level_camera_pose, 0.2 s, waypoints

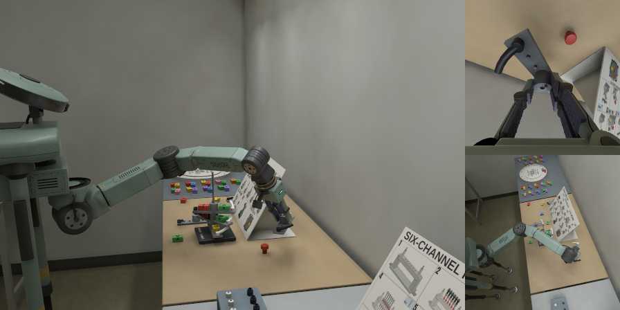R 159 476 1312, 39 84 37, -70 1 71, 29. Base. Camera 1478, 0 20 98, 100 2 0
R540619578539584537430501571029 B500500500

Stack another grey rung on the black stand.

R529610587542585532439500579000
